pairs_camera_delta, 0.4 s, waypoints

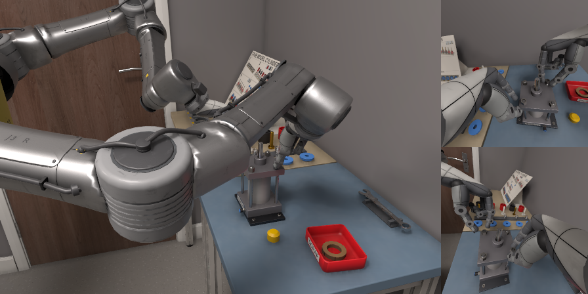R 136 32 768, -30 78 54, 30 -46 83, 2, tips 16 37 134, 17 63 136, 7 48 70, -11 45 62. L 43 7 827, 28 96 8, -78 28 -56, 8, tips 16 -33 134, 17 -67 135, 7 -47 80, -11 -43 71. Base. Camera 500, -2 -91 -42

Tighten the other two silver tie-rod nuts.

R: position x=+0 y=+0 z=+0 grip=+2 thumb thumb_x=+0 thumb_y=-1 thumb_z=+0 index index_x=+0 index_y=+1 index_z=+0 middle middle_x=+0 middle_y=+0 middle_z=+1 ring ring_x=+0 ring_y=+0 ring_z=+0 | L: position x=+0 y=+0 z=+0 grip=-1 thumb thumb_x=+0 thumb_y=-1 thumb_z=+0 index index_x=-1 index_y=+0 index_z=+0 middle middle_x=+0 middle_y=+0 middle_z=+0 ring ring_x=+0 ring_y=+0 ring_z=+0 | base forward=+0 left=+0 turn_left=+0.0
